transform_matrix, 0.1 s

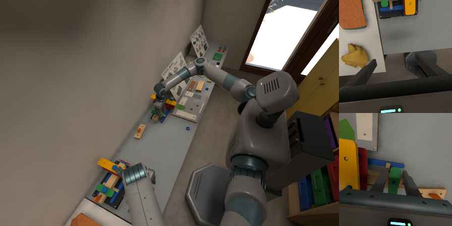R 636 -233 77, 0 0 -100, 6 100 0, 47. L 430 393 298, 0 0 -100, 0 -100 0, 128. Base. Camera 273 511 1052, 24 -60 -76, -93 -36 0
right matrix: -0.998 0.061 0.002 0.636 0.061 0.998 -0.002 -0.233 -0.003 -0.002 -1.000 0.077; gripper: 0.047
left matrix: 1.000 0.001 -0.002 0.430 0.001 -1.000 -0.001 0.393 -0.002 0.001 -1.000 0.298; gripper: 0.128
base: 0.000 0.000 0.000

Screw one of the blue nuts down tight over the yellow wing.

right matrix: -0.999 0.044 0.001 0.634 0.044 0.999 -0.002 -0.234 -0.001 -0.002 -1.000 0.086
left matrix: 1.000 0.001 -0.001 0.430 0.001 -1.000 -0.001 0.393 -0.001 0.001 -1.000 0.298
